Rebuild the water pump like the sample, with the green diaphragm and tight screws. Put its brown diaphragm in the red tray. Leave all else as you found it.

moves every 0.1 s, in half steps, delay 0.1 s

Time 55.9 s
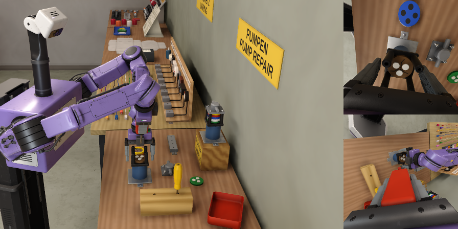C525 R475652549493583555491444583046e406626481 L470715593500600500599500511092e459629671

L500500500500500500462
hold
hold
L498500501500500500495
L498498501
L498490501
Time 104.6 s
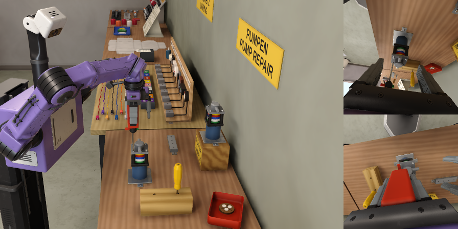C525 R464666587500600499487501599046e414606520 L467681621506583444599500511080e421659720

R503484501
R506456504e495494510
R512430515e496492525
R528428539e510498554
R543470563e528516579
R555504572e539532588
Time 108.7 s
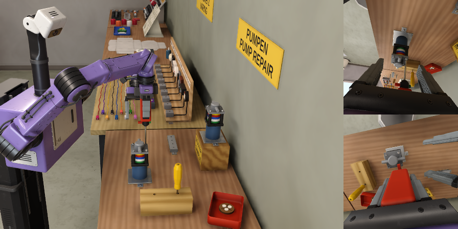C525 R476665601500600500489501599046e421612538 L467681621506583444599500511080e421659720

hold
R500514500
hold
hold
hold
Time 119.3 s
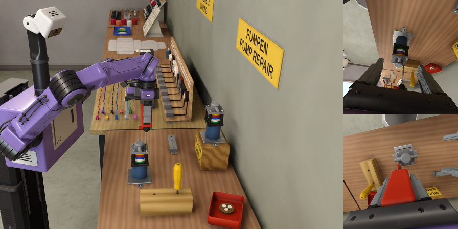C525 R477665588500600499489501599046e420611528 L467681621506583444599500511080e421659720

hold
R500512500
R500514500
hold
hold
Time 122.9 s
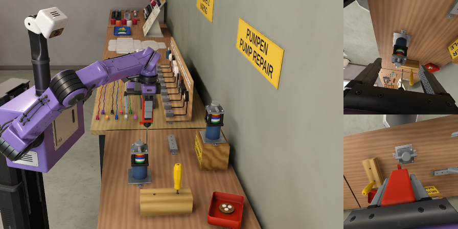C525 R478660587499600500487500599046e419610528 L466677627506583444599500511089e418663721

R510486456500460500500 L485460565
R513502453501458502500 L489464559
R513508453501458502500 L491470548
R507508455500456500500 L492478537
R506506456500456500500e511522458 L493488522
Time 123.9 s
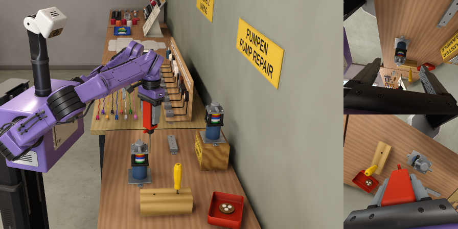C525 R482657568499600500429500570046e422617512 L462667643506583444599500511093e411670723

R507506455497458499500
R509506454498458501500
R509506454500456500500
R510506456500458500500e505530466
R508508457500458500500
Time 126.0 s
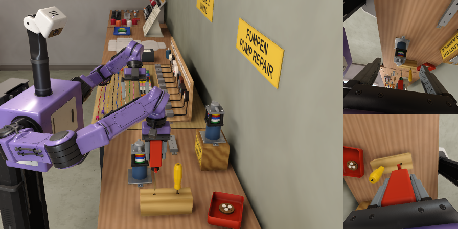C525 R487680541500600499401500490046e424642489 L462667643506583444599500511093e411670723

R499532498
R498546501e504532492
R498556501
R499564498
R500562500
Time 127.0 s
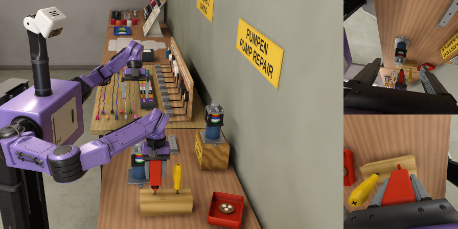C525 R488700541500600499401500490046e425653486 L462667643506583444599500511093e411670723

hold
hold
R499498498499500498524
hold
hold
hold
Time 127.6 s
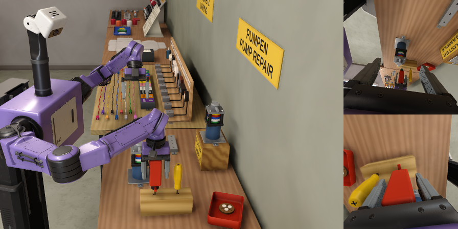C525 R488699541501600499401500490070e425653486 L462667643506583444599500511093e411670723

R500496500
R500486500
R500466500500500500505e501490504
R498442501
R500418500500500500506
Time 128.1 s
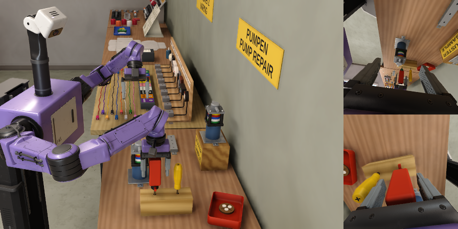C525 R488696541501600499401501490075e425652486 L462667643506583444599500511093e411670723

R500400500
R500394500500500500504e497442520
R499400503e497446522
R498418501e498458520
R500444500
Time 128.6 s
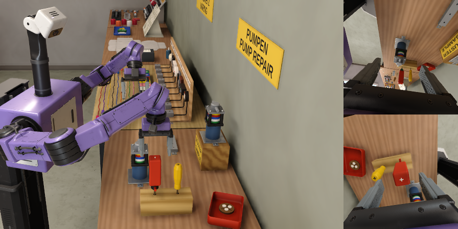C525 R488676541501600499401501490084e424641489 L462667643506583444599500511093e411670723

R499468498
hold
hold
R500500500
hold
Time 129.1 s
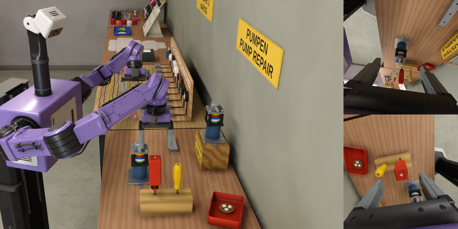C525 R487668541501600499401501490084e423636491 L462667643506583444599500511093e411670723

hold
hold
hold
hold
hold
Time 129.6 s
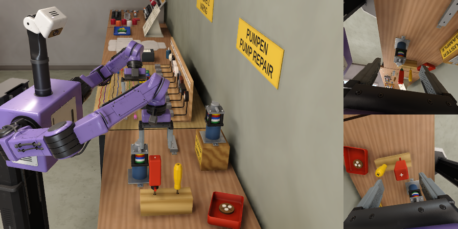C525 R488668541501600499401501490084e424636491 L462667643506583444599500511093e411670723

done
